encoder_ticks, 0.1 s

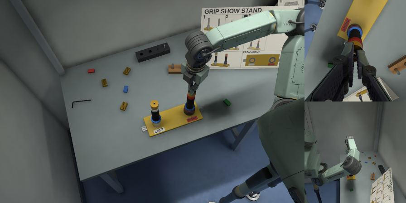R joints 38 125 -66 121 -49 89 152, 495 212 1028, 0 1 -100, 88 47 0, 4. Torso joints 616. Base. Camera 35 483 1893, 47 -11 -88, -33 -94 -6
2476,3470,1298,3423,1496,3064,3782,4,616,0,0,2048

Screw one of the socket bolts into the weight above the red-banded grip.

2476,3469,1298,3423,1496,3065,3783,19,616,0,0,2048
